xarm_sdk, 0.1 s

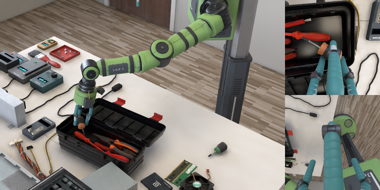R 385 -12 1142, 0 0 -100, 0 -100 0, 102. L 641 445 839, 21 8 -97, 94 -28 18, 39. Camera 549 1862 1960, -9 -81 -58, -100 9 2
right.set_servo_cartesian([385.1, -11.6, 1142.1, -179.9, 0.0, 0.0])
right.set_gripper_position(850)
left.set_servo_cartesian([641.0, 444.7, 838.8, 169.8, -7.8, 74.6])
left.set_gripper_position(325)

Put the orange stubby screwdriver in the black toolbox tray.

right.set_servo_cartesian([384.7, -11.8, 1142.2, -179.9, 0.0, 0.0])
left.set_servo_cartesian([641.0, 444.7, 820.8, 169.6, -8.0, 74.7])
left.set_gripper_position(257)
